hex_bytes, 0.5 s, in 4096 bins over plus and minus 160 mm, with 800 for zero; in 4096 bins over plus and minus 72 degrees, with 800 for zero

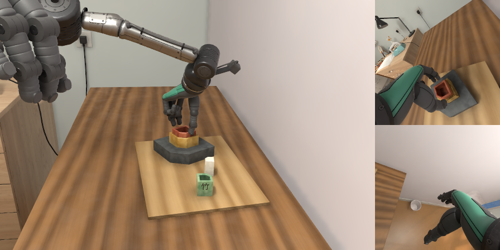R -155 71 263, 0 100 0, 95 0 -30, 96, tips 15 -12 123, 21 106 124, 4 106 125, -13 107 122, -28 104 102. L -1 357 824, -1 100 -1, 57 0 -82, 56, tips 15 -11 124, 24 -81 126, 6 -83 126, -10 -41 63, -22 -40 57. Base. Camera 1252, 1 40 92, 100 -3 0

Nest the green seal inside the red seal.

8008008008008008000008008008008008008008008008008008008008008008007FF8017758008008006F27FF7F480080080080080080080080180A81980880181B800800800
